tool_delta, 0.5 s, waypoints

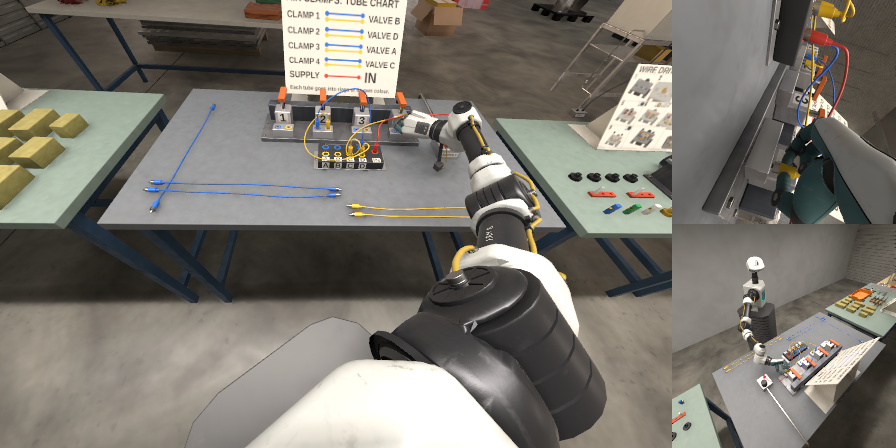R 278 444 761, -1 39 92, -100 -8 2, 1, tips 17 35 106, 18 57 108, 7 45 62, -10 43 56, -22 42 51. Base. Camera 504, 5 82 58, 100 -6 0

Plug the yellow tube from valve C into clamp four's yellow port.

R505500502500500500499t504519489i504482488m500500500r500500500l501499500 B500500500
